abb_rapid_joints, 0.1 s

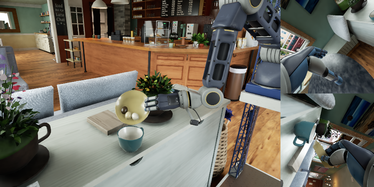R joints 16 56 4 113 34 -73 -68, 739 -384 132, 14 -88 -45, 95 0 30, 0, tips 13 35 103, 17 47 106, 4 43 105, -11 44 103. L joints -16 -6 -9 126 -13 24 18, 599 87 380, 0 0 -100, -100 0 0, 81, tips 13 10 103, 18 -89 104, 3 -89 105, -11 -90 102. Torso joints 611. Camera 1159 29 408, -63 -69 -35, -74 67 2
T_ROB_R: MoveAbsJ [16.1,56.1,4.5,113.1,34.0,-72.9,-68.2], vmax, fine, tool0;
T_ROB_R: g_MoveTo 0.0;
T_ROB_R: Set_thumb [13.3,35.0,103.4];
T_ROB_R: Set_index [17.3,47.3,105.5];
T_ROB_R: Set_middle [4.0,43.5,104.8];
T_ROB_R: Set_ring [-11.5,44.0,103.0];
T_ROB_L: MoveAbsJ [-16.3,-6.5,-8.7,125.8,-13.2,24.3,17.5], vmax, fine, tool0;
T_ROB_L: g_MoveTo 80.6;
T_ROB_L: Set_thumb [12.6,10.3,103.3];
T_ROB_L: Set_index [17.8,-89.0,104.3];
T_ROB_L: Set_middle [3.4,-89.5,105.3];
T_ROB_L: Set_ring [-10.6,-90.1,102.1];
Set_torso [611.1];

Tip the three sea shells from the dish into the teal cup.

T_ROB_R: MoveAbsJ [13.1,57.2,2.6,110.9,36.9,-72.9,-74.8], vmax, fine, tool0;
T_ROB_R: Set_thumb [7.0,58.2,91.3];
T_ROB_R: Set_index [16.3,27.6,95.6];
T_ROB_R: Set_middle [4.1,40.1,103.2];
T_ROB_R: Set_ring [-8.9,32.9,97.0];
